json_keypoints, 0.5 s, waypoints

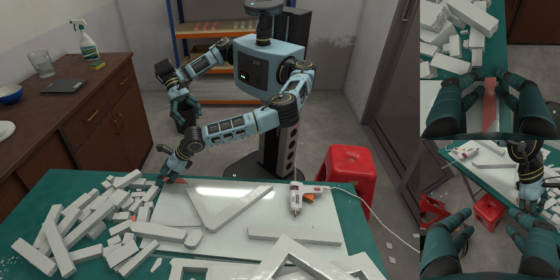R 499 49 179, 3 69 -72, 100 -4 0, 59, tips 19 -38 131, 19 38 131, -19 37 131, -19 -38 131. L 678 123 34, 42 -43 -80, -71 -71 0, 15, tips 19 16 131, 19 -15 131, -19 -17 131, -19 17 132. Camera 930 832 734, -44 -67 -60, -80 60 -8
{"right": {"points": [495.5, -34.6, 265.6, 459.0, 50.2, 179.2, 538.5, 47.3, 179.5], "thumb": [18.6, -37.9, 130.8], "index": [18.6, 37.8, 130.8], "middle": [-18.6, 37.5, 131.3], "ring": [-18.6, -37.5, 131.4]}, "left": {"points": [627.3, 173.8, 130.1, 665.8, 110.2, 34.3, 690.7, 135.1, 34.2], "thumb": [18.6, 16.0, 131.0], "index": [18.6, -15.4, 130.8], "middle": [-18.6, -16.9, 131.5], "ring": [-18.6, 16.7, 131.6]}}

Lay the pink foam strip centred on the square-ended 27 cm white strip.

{"right": {"points": [495.4, -35.1, 264.1, 459.4, 51.0, 178.8, 538.8, 47.7, 179.1], "thumb": [18.6, -37.4, 130.8], "index": [18.6, 38.1, 130.8], "middle": [-18.6, 37.8, 131.3], "ring": [-18.6, -37.8, 131.4]}, "left": {"points": [631.7, 164.1, 127.7, 665.0, 94.1, 32.2, 702.7, 132.9, 32.3], "thumb": [18.6, 25.0, 131.0], "index": [18.6, -25.5, 130.9], "middle": [-18.6, -30.8, 131.1], "ring": [-18.6, 25.1, 131.3]}}
